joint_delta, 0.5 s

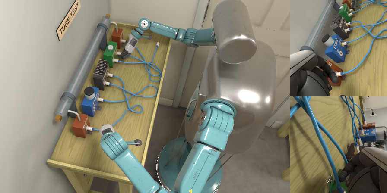R joints 40 32 -19 76 76 -69 -103, 594 -259 33, 58 6 -81, -9 100 0, 9, tips 17 29 107, 18 64 108, 6 44 74. L joints 19 67 4 118 88 -80 -18, 414 342 177, 0 0 -100, -69 72 0, 15, tips 17 -26 107, 17 -69 107, 6 -43 74. Torso joints 329. Base. Camera 195 726 1108, 14 -56 -81, -95 -31 5

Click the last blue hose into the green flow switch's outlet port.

R508497497490499498498491t500505500i501491500m500500500 Lt500501500i500500500m500500500 B500500500
